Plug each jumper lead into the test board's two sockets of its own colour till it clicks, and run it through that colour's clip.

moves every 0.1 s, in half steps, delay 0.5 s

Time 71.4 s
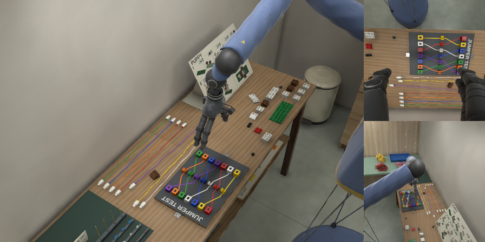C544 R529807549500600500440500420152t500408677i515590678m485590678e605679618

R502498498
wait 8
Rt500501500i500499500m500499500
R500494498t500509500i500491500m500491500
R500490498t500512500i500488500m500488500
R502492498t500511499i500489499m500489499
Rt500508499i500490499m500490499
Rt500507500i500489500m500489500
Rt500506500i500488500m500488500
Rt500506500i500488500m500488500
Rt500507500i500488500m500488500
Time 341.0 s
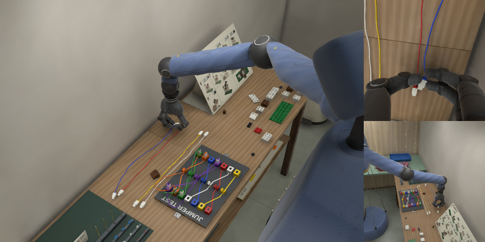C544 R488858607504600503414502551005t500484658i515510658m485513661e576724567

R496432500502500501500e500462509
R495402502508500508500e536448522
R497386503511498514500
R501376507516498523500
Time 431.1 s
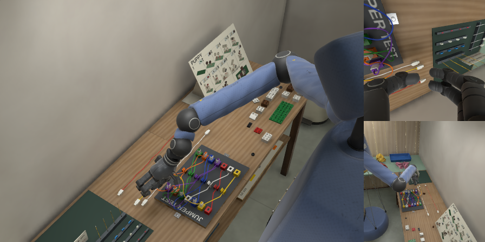C544 R464841501458591496437468429019t500479658i515520660m485520660e587740565

R503520499
hold
hold
hold
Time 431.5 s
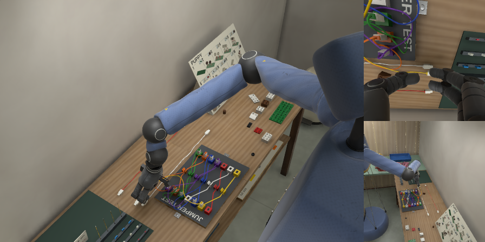C544 R461853505482598510446498416019t500479658i515520660m485520660e562736557

hold
R498514499t500503500i500497499m500497500
R497530503t500502500i500498499m500499500
R499532502t500502500i500498500m500497500
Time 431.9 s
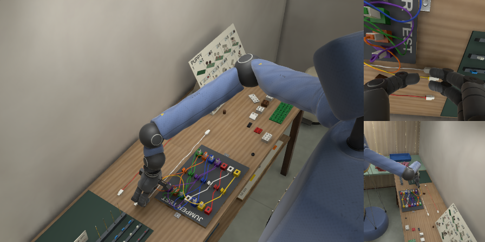C544 R461856505482598511446499416019t500479658i515520660m485520660e560738556

R500524500t500501499i500498499m500499499
R501520498502498501500t500501500i500499500m500499500
R499518497t500501499i500498499m500498499
R499512497t500499501i500500501m500500501
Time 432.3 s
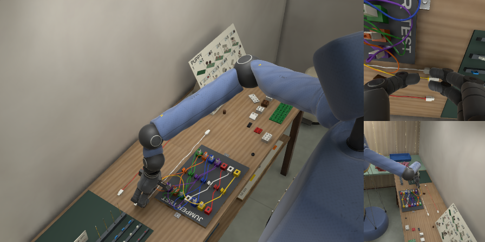C544 R461859505483598511446500416015t500480658i515518660m485518660e560739555

Rt500500501i500501501
hold
Rm500502503
Ri500502502
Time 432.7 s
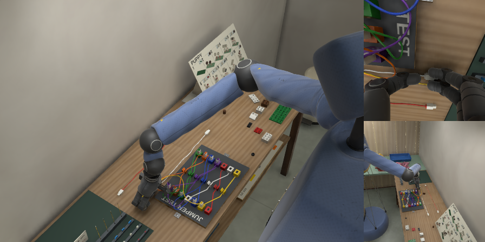C544 R461864506482598511447500415012t500481658i515516659m485516658e560742554

Rm500503504
Ri500503502
hold
Ri500503502m500504504
R504502495499500497500i500503503
